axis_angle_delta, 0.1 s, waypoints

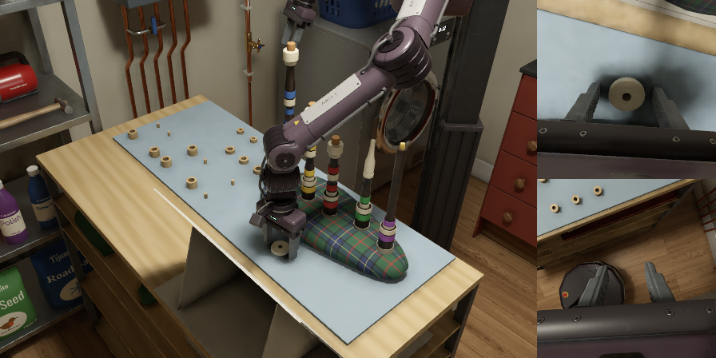R 407 -143 242, 30 17 -94, 50 -87 0, 45. L 388 538 25, 0 0 -100, 80 -59 0, 66. Base. Camera 336 1437 903, 7 -80 -60, -100 -8 0

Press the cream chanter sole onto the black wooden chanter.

right position: 0.0 -0.1 0.0; rotation: -0.59 -0.80 -0.06 0.5
left position: 0.0 0.0 0.0; gripper: 2.6
base: 0.0 0.0 -0.1
